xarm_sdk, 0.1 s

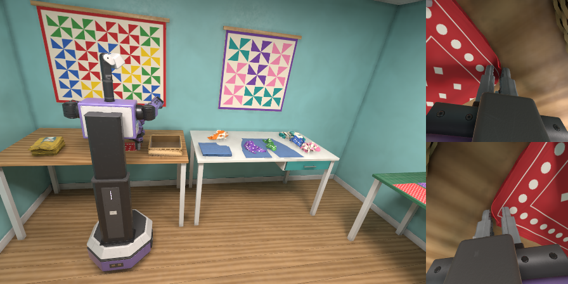R 515 -111 14, -5 5 -100, -70 71 7, 18. L 375 -116 14, 2 2 -100, -71 -71 -3, 13. Base. Camera -1437 -383 881, 89 -22 -39, -20 -98 9
right.set_servo_cartesian([515.3, -110.8, 14.0, 176.0, 0.1, -135.4])
right.set_gripper_position(162)
left.set_servo_cartesian([375.0, -115.5, 14.1, -178.5, -0.1, -45.1])
left.set_gripper_position(120)
base.move(0.0, 0.0, 0.0)

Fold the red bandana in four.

right.set_servo_cartesian([512.3, -109.0, 10.9, 174.4, 0.1, -135.4])
right.set_gripper_position(144)
left.set_servo_cartesian([377.8, -112.9, 12.0, -177.7, -0.3, -45.2])
left.set_gripper_position(101)
base.move(-0.2, 0.0, 0.0)
